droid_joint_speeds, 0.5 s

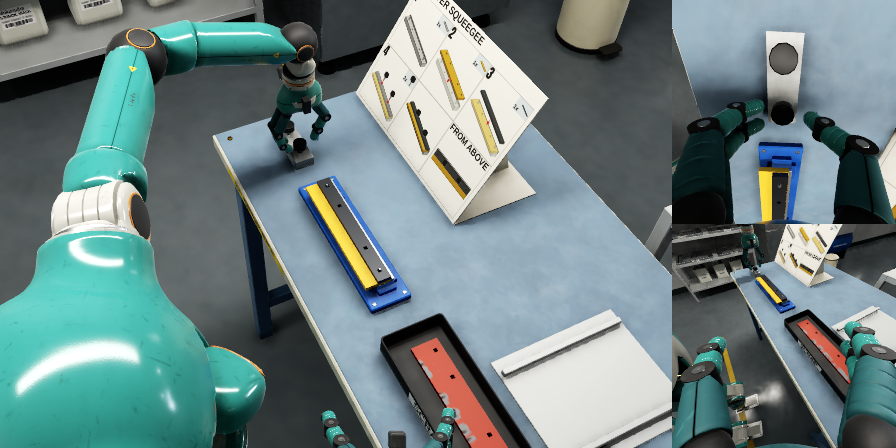R joints 30 32 -3 143 76 -82 80, 335 -46 242, 24 86 -45, 96 -26 2, 126, tips 0 -75 146, 12 74 147, -12 74 147. L joints 25 94 -32 72 -80 73 -2, 355 659 59, -1 1 -100, 98 21 -1, 43, tips 0 31 146, 12 -30 146, -12 -30 146. Torso joints 472. Base. Camera 178 -422 1120, 14 62 -77, 98 -22 1

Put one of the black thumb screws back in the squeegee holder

[0.00, 0.00, 0.00, 0.00, 0.00, 0.00, 0.00, 0.00, 0.000, 0.000, 0.000, 0.000, 0.000, 0.000, 0.000, 0.000, 0.000, 0.01, -0.04, -0.02, -0.02, -0.04, -0.01, 0.00, 0.65, 0.000, 0.000, 0.000, 0.000, 0.000, 0.000, 0.000, 0.000, 0.000, 0.000, 0.000, 0.000, 0.000]
